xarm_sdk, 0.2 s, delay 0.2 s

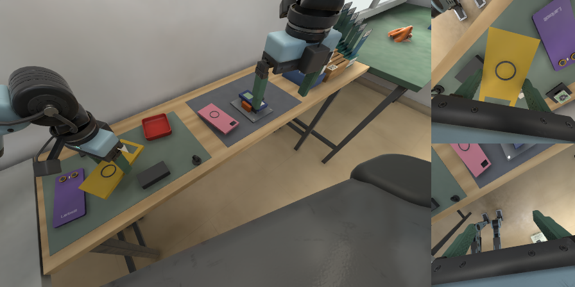R 423 -264 227, 0 0 -100, 0 -100 0, 110. L 486 145 83, 0 0 -100, 64 77 0, 76. Base. Camera 199 -26 452, 56 -21 -80, -36 -93 0
right.set_servo_cartesian([423.3, -263.8, 226.8, -180.0, -0.1, 0.0])
right.set_gripper_position(850)
left.set_servo_cartesian([486.4, 145.1, 83.2, 180.0, -0.3, 140.0])
left.set_gripper_position(584)
base.move(0.0, 0.0, 0.0)

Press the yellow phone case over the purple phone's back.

right.set_servo_cartesian([423.3, -263.9, 227.0, -180.0, -0.1, 0.0])
left.set_servo_cartesian([510.2, 218.3, 76.1, 179.6, -0.3, 171.6])
left.set_gripper_position(508)
